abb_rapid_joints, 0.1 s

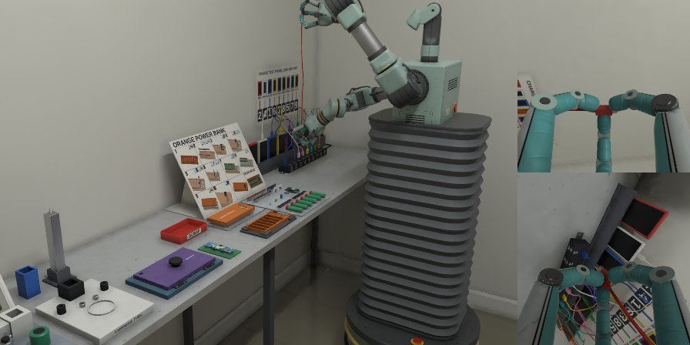R joints 71 8 -90 109 68 -128 143, 547 30 178, 75 -4 -66, 66 -4 75, 10, tips 0 -9 131, 14 6 132, -14 7 132. L joints 145 18 -106 115 76 -101 -14, 545 32 705, 100 0 7, -6 50 86, 16, tips 0 16 132, 14 -7 131, -14 -7 132. Torso joints 385. Base. Camera -471 1924 679, 52 -80 -29, -84 -54 0
T_ROB_R: MoveAbsJ [70.9,8.2,-90.3,108.8,68.0,-128.1,142.6], vmax, fine, tool0;
T_ROB_R: g_MoveTo 10.1;
T_ROB_R: Set_thumb [0.0,-8.7,131.5];
T_ROB_R: Set_index [13.7,6.4,132.3];
T_ROB_R: Set_middle [-13.7,6.8,132.0];
T_ROB_L: MoveAbsJ [145.2,18.0,-105.6,115.4,75.7,-101.3,-13.6], vmax, fine, tool0;
T_ROB_L: g_MoveTo 15.5;
T_ROB_L: Set_thumb [0.0,16.2,131.8];
T_ROB_L: Set_index [14.0,-7.0,131.5];
T_ROB_L: Set_middle [-13.6,-7.3,131.6];
Set_torso [385.2];
Set_base [0.0,0.0,0.0];

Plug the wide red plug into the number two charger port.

T_ROB_R: g_MoveTo 0.0;
T_ROB_R: Set_thumb [0.0,4.9,118.9];
T_ROB_R: Set_index [-10.4,-5.9,111.0];
T_ROB_R: Set_middle [9.8,-6.3,111.3];
T_ROB_L: g_MoveTo 0.7;
T_ROB_L: Set_thumb [0.0,7.7,126.2];
T_ROB_L: Set_index [2.8,0.7,122.5];
T_ROB_L: Set_middle [-3.7,-0.6,125.4];
Set_base [-0.1,0.2,0.0];
